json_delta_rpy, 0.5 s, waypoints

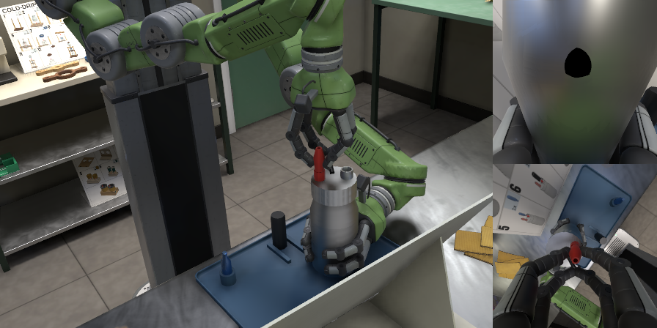R 613 35 222, 0 -1 -100, -81 -58 0, 10, tips 18 -12 146, 18 14 146, -18 5 145, -18 -6 145. L 642 1 49, 22 -97 -13, -98 -22 0, 30, tips 18 26 143, 18 -21 143, -18 -21 143, -18 22 143. Base. Camera 1205 -391 638, -78 38 -50, 48 87 -9

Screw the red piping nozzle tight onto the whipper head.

{"right": {"position": {"x": 18.0, "y": 1.1, "z": -0.1}, "rotation": {"roll": 0.2, "pitch": -0.1, "yaw": -62.7}, "grip": 0.00, "thumb": {"thumb_x": 0.1, "thumb_y": 14.9, "thumb_z": -6.9}, "index": {"index_x": 0.0, "index_y": -19.9, "index_z": -8.8}, "middle": {"middle_x": 0.0, "middle_y": -19.1, "middle_z": -10.4}, "ring": {"ring_x": 0.0, "ring_y": 19.0, "ring_z": -10.4}}, "left": {"position": {"x": 0.1, "y": 0.0, "z": 0.0}, "rotation": {"roll": 0.3, "pitch": -0.1, "yaw": -0.5}, "grip": 0.12, "thumb": {"thumb_x": 0.0, "thumb_y": -24.7, "thumb_z": -9.7}, "index": {"index_x": 2.0, "index_y": 20.6, "index_z": -4.7}, "middle": {"middle_x": 2.0, "middle_y": 30.0, "middle_z": -12.0}, "ring": {"ring_x": 2.0, "ring_y": -30.0, "ring_z": -11.0}}, "base": {"forward": 0.1, "left": -0.3, "turn_left": 0.0}}
